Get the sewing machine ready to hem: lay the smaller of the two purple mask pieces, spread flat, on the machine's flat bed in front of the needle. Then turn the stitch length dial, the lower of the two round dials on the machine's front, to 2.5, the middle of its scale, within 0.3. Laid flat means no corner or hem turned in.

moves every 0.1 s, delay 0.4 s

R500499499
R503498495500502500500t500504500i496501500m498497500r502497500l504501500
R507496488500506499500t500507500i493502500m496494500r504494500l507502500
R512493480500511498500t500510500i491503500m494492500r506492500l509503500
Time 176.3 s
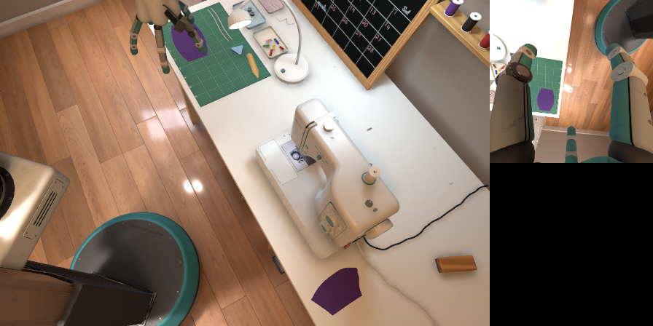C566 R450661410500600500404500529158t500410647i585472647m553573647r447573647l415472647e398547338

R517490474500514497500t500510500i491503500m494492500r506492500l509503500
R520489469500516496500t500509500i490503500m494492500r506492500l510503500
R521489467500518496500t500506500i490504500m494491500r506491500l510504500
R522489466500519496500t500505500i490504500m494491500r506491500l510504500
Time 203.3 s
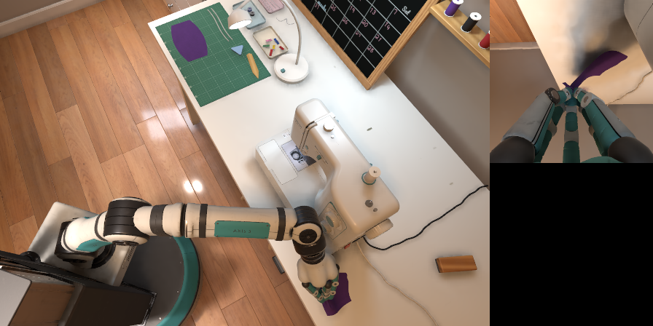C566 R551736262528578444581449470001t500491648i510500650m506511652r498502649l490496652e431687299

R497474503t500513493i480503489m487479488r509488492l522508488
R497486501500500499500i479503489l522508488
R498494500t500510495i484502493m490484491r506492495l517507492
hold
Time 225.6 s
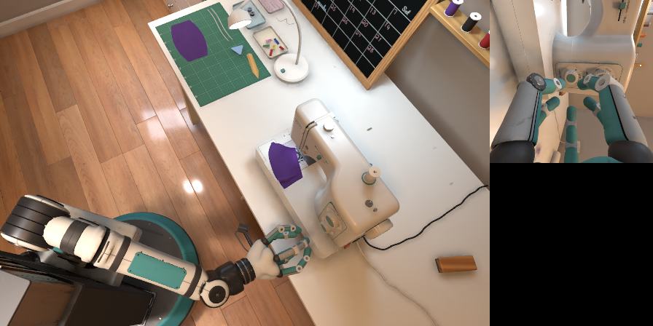C566 R532719292587517547547442433044t500470646i528491647m518524646r482524647l472491646e392666293

hold
hold
hold
hold
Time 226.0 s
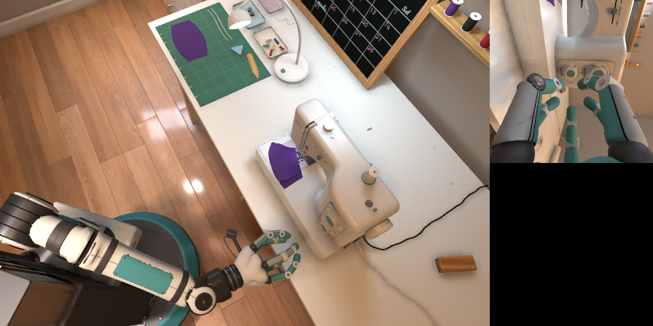C566 R527718289587517547547442434044t500470646i528491647m518524646r482524647l472491646e386665294

hold
hold
hold
hold
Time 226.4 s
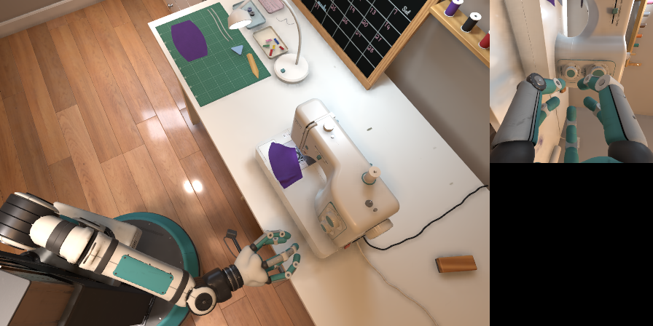C566 R527718289587517547547442434044t500470646i528491647m518524646r482524647l472491646e386665294

hold
hold
hold
hold
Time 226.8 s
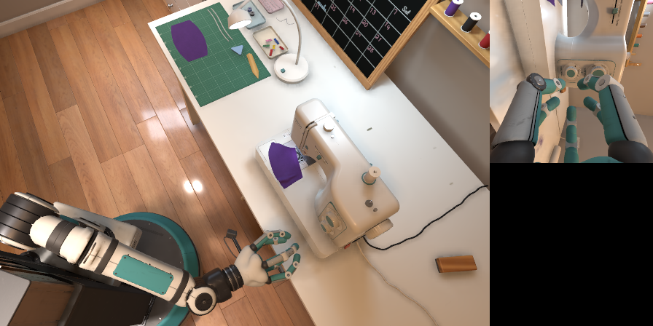C566 R527718289587517547547442434044t500470646i528491647m518524646r482524647l472491646e386665294

done
